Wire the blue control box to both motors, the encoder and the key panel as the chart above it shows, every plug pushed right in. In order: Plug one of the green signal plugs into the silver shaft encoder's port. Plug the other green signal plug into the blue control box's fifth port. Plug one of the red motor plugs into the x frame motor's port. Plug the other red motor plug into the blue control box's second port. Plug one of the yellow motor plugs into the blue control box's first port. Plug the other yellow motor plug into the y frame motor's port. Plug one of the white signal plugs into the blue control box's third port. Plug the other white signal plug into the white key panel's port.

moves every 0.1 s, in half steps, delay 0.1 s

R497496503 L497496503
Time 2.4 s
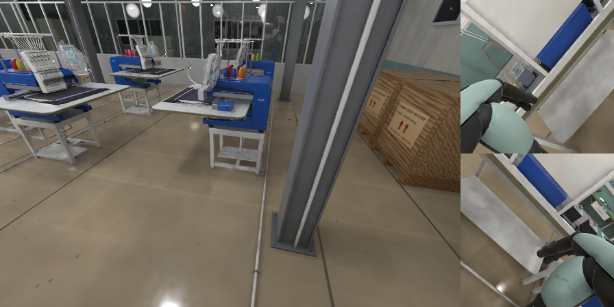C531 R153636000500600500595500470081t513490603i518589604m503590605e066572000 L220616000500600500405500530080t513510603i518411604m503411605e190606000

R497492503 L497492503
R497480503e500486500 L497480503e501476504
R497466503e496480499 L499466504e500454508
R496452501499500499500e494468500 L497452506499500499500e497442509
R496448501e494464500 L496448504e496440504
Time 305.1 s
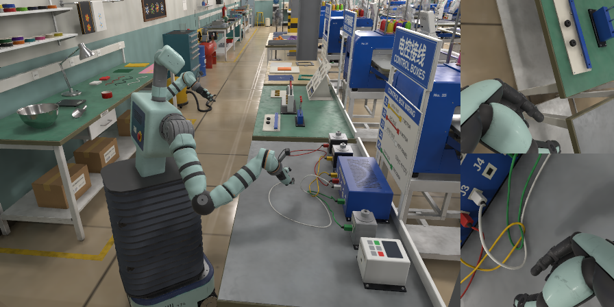C525 R560680579546528584530584455016t513519605i513560605m506536562e470677526 L471649769566525429470422445016t513481604i513440605m505463562e378655754

R492496531463476476500e515498505
R492494531462476478500e518496505
R491494532462476478500
R492494534463476476500
R494498532462476475500
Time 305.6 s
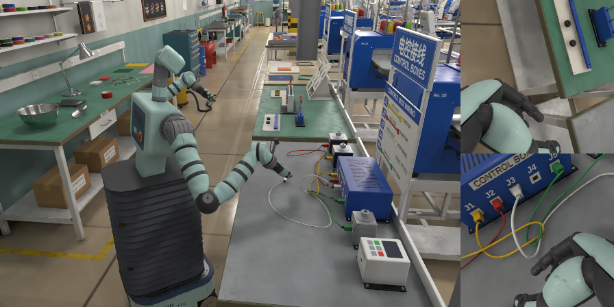C525 R557680589535552578561551439016t513519605i513560605m506536562e474676526 L471649769566525429470422445016t513481604i513440605m505463562e378655754

R492504531462476475500
R492512531463478476500
R492522531466478479500
R493528525471482483500
R493530519478486484500
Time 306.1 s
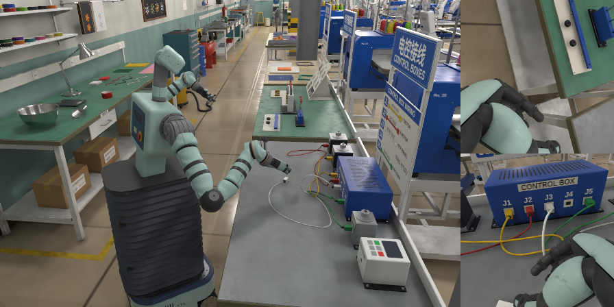C525 R555684598533570563581513443016t513519605i513560605m506536562e478677528 L471649769566525429470422445016t513481604i513440605m505463562e378655754

R495524512486490491500
R497516503495496497500
R499508499
R499500499500500500500
hold
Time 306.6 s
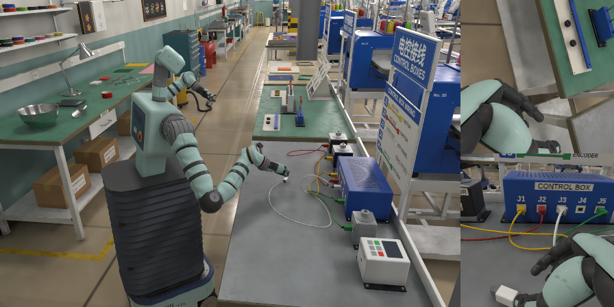C525 R554690601534574557586500448016t513519605i513560605m506536562e476678529 L471649769566525429470422445016t513481604i513440605m505463562e378655754

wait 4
R500498497
hold
hold
Rt500501500
R503500503t500503500i500498500
R506504510t501509498i501492498m500500499
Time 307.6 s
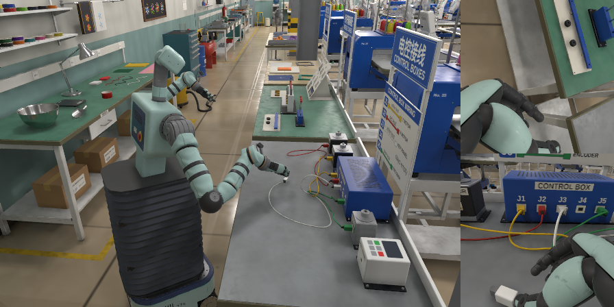C525 R554690601534575557586500449016t513519605i513560605m506536562e476678529 L471649769566525429470422445016t513481604i513440605m505463562e378655754

R512510519t500503499i500497499m500501500
R516516524t500499500i499500500
R516522524t499496501i499503501
R512528519501502499500e507510520
R505530509
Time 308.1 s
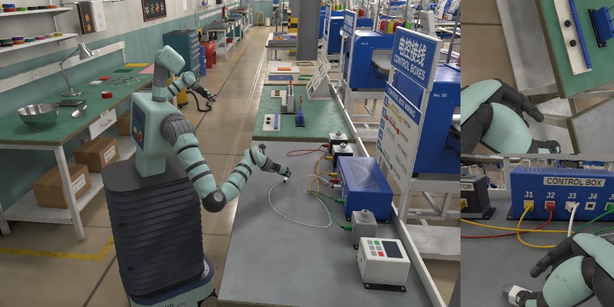C525 R557694605534575557586500449011t513523604i513556605m506537562e479681535 L471649769566525429470422445016t513481604i513440605m505463562e378655754

R501528501
R499520499
R499510499
R499504499
hold
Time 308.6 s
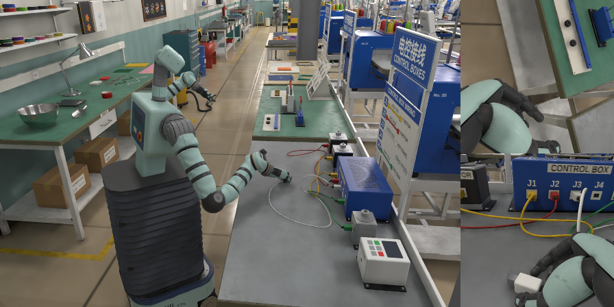C525 R559701608535574557585500448014t513521605i513558605m506537562e478683537 L471649769566525429470422445016t513481604i513440605m505463562e378655754

hold
Rt500504500i500498500
Rt500506500i500496500
Ri500496500
Rt500505500i500495500
Rt500505500i501495500
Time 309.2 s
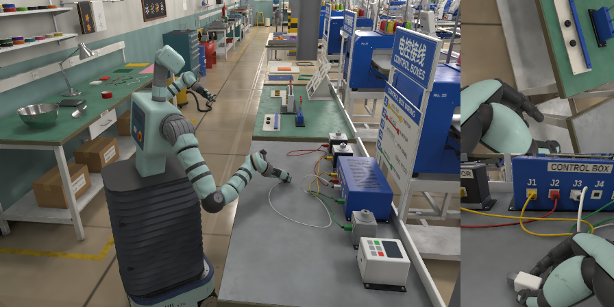C525 R559702608535574557585500448009t513525605i513555605m506537562e478683536 L471649769566525429470422445016t513481604i513440605m505463562e378655754

Rt500505500i501495500
Rt500506498i501495498
Rt501512495i502488495m500500497
Rt502517493i503483493
hold
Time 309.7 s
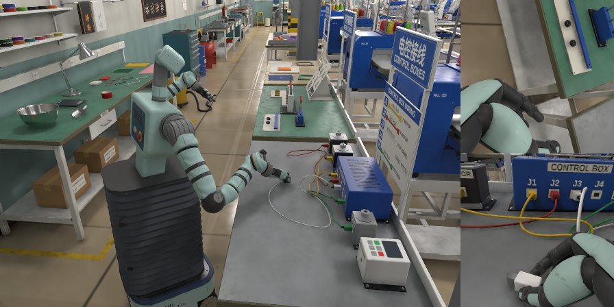C525 R559702608535574557585500448004t513528605i513552605m506537562e478683536 L471649769566525429470422445016t513481604i513440605m505463562e378655754

Rm500500497
hold
Rm500500497
R499494499
R499484499m500500497
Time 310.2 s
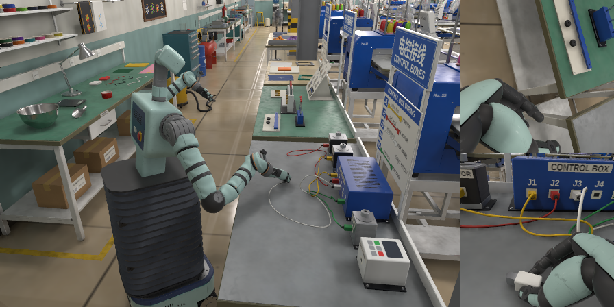C525 R559702608535574557585500448003t513529604i515552605m506537557e478683536 L471649769566525429470422445016t513481604i513440605m505463562e378655754

R497468497
R490446495
R482428492m500500498e518484490
R475426490e515480487
R474436488
